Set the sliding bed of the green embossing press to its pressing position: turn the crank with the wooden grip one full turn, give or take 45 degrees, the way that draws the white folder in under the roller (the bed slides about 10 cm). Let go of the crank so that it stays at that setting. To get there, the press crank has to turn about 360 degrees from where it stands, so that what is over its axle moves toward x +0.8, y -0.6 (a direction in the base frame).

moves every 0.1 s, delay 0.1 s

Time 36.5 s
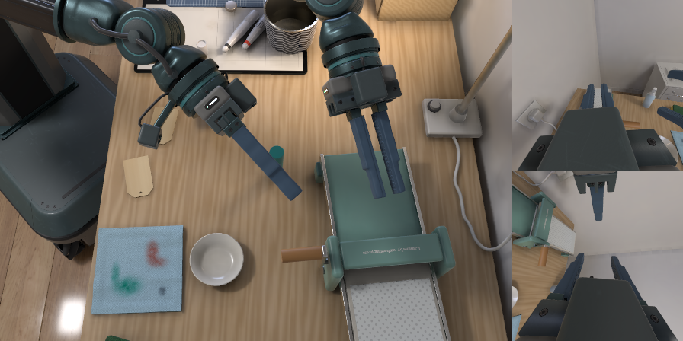C566 R513651307566533433500410455052e448631358 L540652305523535409403500475012e506631378

R499522500e500523500 L499522501e501523500
R499523500e500523500 L499523501e501523500
R499524500e500523499 L499523500e501523500
R498525500e501523499 L499525500e501523499
R498524500e500523500 L499524500e501523499
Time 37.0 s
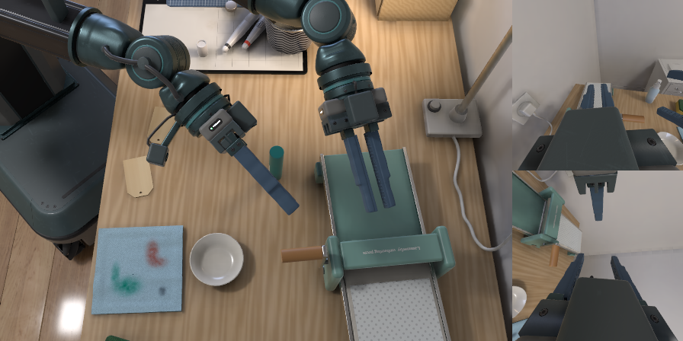C566 R513663307566533433499410456052e448644358 L541665305523535409403500475012e506644378

R499524501e501523500 L499524500e501523499
R499523501e501523500 L499523500e501523500
R499524501e501523500 L499524501e501523500
R499524500e501523499 L498523501e501523500
R499523500e501523499 L499523500e501523500
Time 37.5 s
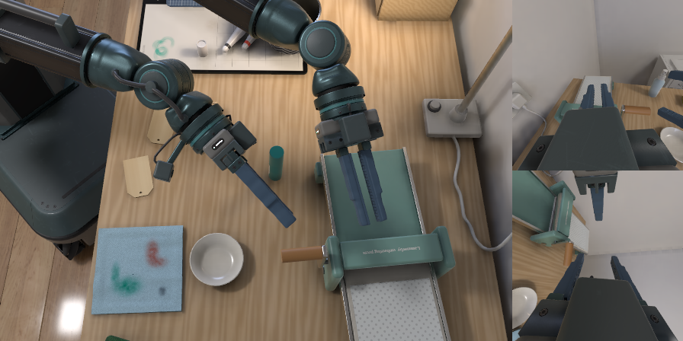C566 R513676307566533433500410456052e448656358 L541677305523535409403500475012e506656378

R499523500e501523500 L499523500e501523499
R499523500e501523500 L499524500e501523499
R499522500e501523500 L499522501e501523500
R499519501e500523500 L499519500e501523501
R499515501e500521501 L499515501e500521501
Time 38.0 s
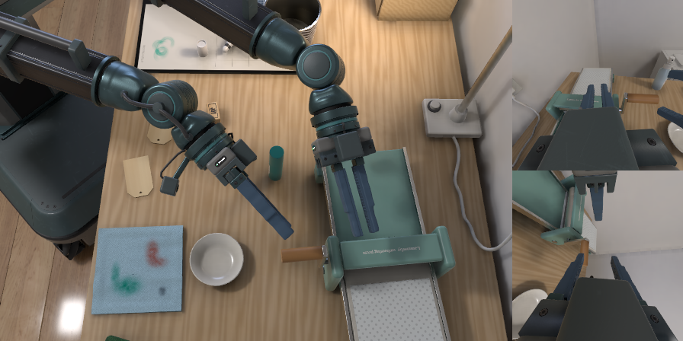C566 R513688307567532433499410456052e448669359 L541689305523534409403500475012e506669378

R499511501e500514500 L499510500499500500500e500514500
R499505500e501508500 L499505500e501508500
R499502500e501504500 Le501504500
hold
hold
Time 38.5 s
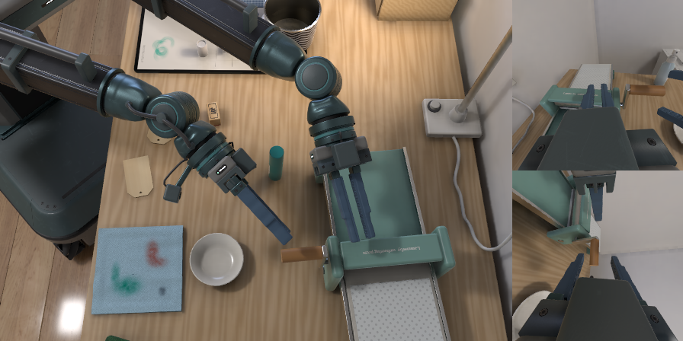C566 R513693307567531432498410457052e448673359 L540694305523533409403500475012e506673378

R504501496501500501500 L499503497502500500500
R509504492502500502494 L498507493504500501500
R512507489503500502500 L498511489506500502500
R513507488503500503488 L498512489506500502500
R512507490503500503500 L498511493506501502500
